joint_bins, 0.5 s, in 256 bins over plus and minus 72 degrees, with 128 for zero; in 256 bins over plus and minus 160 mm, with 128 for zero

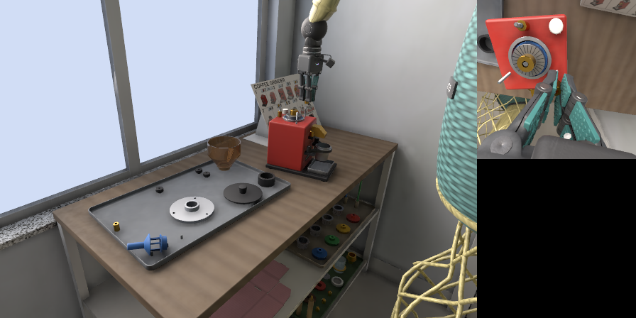R joints 148 26 -24 118 -17 -24 6, 555 -537 1050, 0 0 -100, -40 -92 0, 8. Torso joints 786. Base. Camera 301 628 1327, 38 -83 -42, -91 -42 1

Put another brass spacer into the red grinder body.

126 129 128 128 128 130 128 0 128 128 128 128
